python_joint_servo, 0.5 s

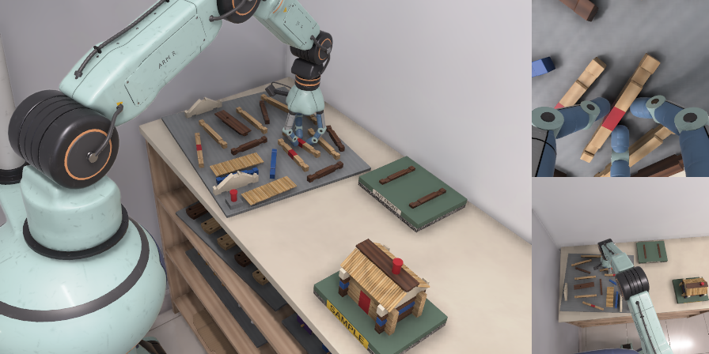R joints -16 59 69 -1 50 12, 576 177 25, -6 -1 -100, 99 9 -6, 23, tips 0 -20 147, 17 10 146, -17 10 146. Torso joints 306. Base. Camera -150 -731 828, 44 65 -63, 83 -56 0
arm.servo_j([-0.285, 1.022, 1.206, -0.022, 0.881, 0.210])
arm.gripper.move(0.023)
arm.move_thumb(0.000, -0.020, 0.147)
arm.move_index(0.017, 0.010, 0.146)
arm.move_middle(-0.017, 0.010, 0.146)
torso.move(0.306)
base.move(0.000, 0.000, 0.000)

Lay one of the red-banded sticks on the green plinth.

arm.servo_j([-0.285, 1.023, 1.206, -0.022, 0.880, 0.210])
arm.gripper.move(0.014)
arm.move_thumb(0.000, -0.015, 0.147)
arm.move_index(0.012, 0.007, 0.146)
arm.move_middle(-0.014, 0.008, 0.146)
